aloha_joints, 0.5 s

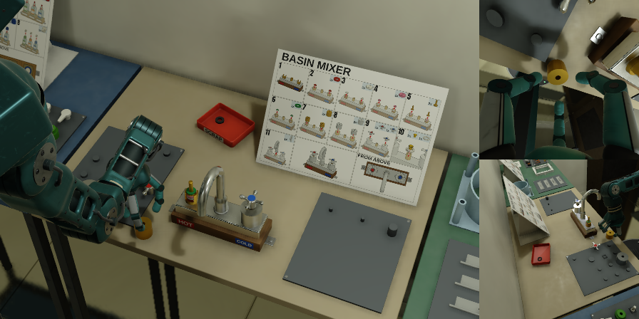R joints -16 20 70 27 -94 100, 436 123 67, -11 -25 -96, 19 -95 23, 63, tips 0 -40 152, 34 20 152, -35 20 152. Torso joints 838. Base. Camera -328 -642 1383, 58 37 -73, 54 -84 0
[-0.283, 0.345, 1.216, 0.477, -1.638, 1.746, 0.43, 0.000, -0.040, 0.152, 0.034, 0.020, 0.152, -0.035, 0.020, 0.152, 0.838, 0.000, 0.000, 0.000]

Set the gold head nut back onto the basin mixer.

[-0.279, 0.352, 1.165, 0.478, -1.598, 1.723, 0.37, 0.000, -0.036, 0.152, 0.030, 0.018, 0.152, -0.031, 0.018, 0.152, 0.838, 0.000, 0.000, 0.000]
